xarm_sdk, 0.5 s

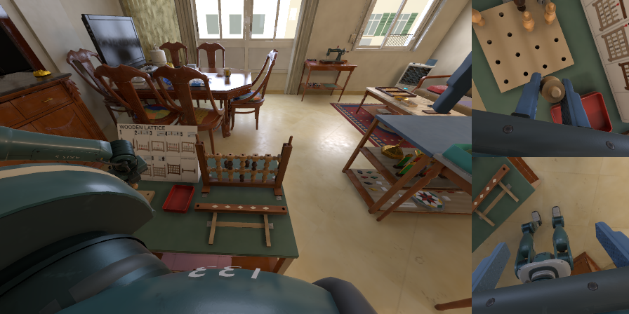R 393 -138 590, 0 0 -100, 0 -100 0, 110. L 239 598 188, 2 43 -90, 100 -9 -1, 25. Base. Head 31 41. Camera 102 44 662, 65 39 -65, 52 -86 0
right.set_servo_cartesian([393.1, -137.8, 590.1, 180.0, 0.0, 0.0])
right.set_gripper_position(850)
left.set_servo_cartesian([239.2, 597.7, 188.4, -179.1, -25.6, 84.7])
left.set_gripper_position(195)
base.move(0.0, 0.0, 0.0)
head.move(31.0, 40.5)

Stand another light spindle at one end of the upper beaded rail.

right.set_servo_cartesian([393.2, -137.9, 589.8, 180.0, 0.0, 0.0])
left.set_servo_cartesian([327.1, 507.7, 223.7, -178.9, -25.2, 68.0])
left.set_gripper_position(119)
base.move(-0.2, 0.1, 0.0)
